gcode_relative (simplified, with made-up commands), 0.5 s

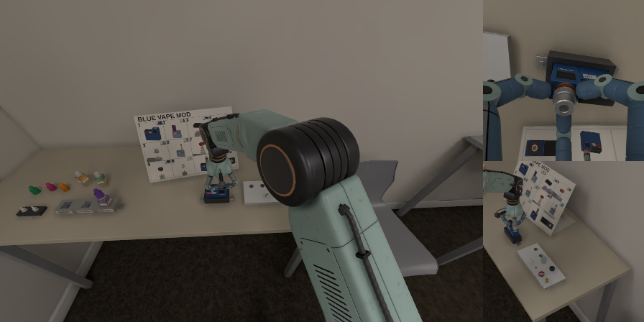R 510 266 938, 0 -1 -100, 36 93 -1, 31, tips 0 -24 133, 20 12 133, -20 12 132. Camera 56 207 1498, 73 -3 -69, -4 -100 0

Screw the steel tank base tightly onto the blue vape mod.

G91 G1 X0.0 Y0.0 Z0.0 A0.1 B0.0 C61.2 S31.1
